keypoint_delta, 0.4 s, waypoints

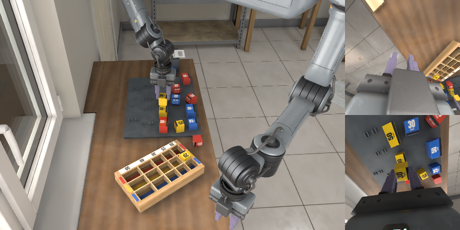R -27 817 1044, 0 100 0, 99 0 -10, 33. L 149 742 439, 0 100 0, -78 0 63, 30. Base. Camera 946, 1 66 75, 100 -1 0

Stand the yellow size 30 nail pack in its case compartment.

R504500418510500471489500530 L500500500 B500500500
